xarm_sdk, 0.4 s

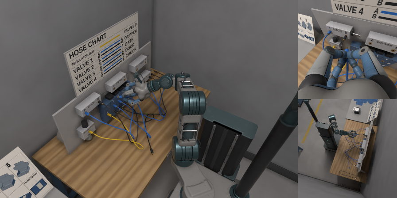R -128 -543 323, 34 -78 -52, -79 6 -61, 5, tips 0 -10 153, 8 0 152, 0 14 155, -15 0 155. Base. Camera 557 41 1146, -62 -39 -69, -54 84 1
arm.set_servo_cartesian([-128.1, -543.4, 323.4, -130.6, -37.0, -129.2])
arm.set_gripper_position(28)
arm.move_thumb(0.0, -10.3, 152.6)
arm.move_index(8.2, 0.0, 151.5)
arm.move_middle(0.0, 13.9, 154.7)
arm.move_ring(-14.6, 0.0, 154.7)
base.move(0.0, 0.0, 0.0)

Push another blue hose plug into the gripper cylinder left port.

arm.set_servo_cartesian([-178.7, -582.9, 297.1, -127.2, -38.4, -148.6])
arm.set_gripper_position(0)
arm.move_thumb(0.0, 4.3, 143.7)
arm.move_index(-14.2, 0.0, 135.6)
arm.move_middle(0.0, -15.9, 133.6)
arm.move_ring(15.9, 0.0, 133.6)
base.move(-0.2, 0.0, 0.0)
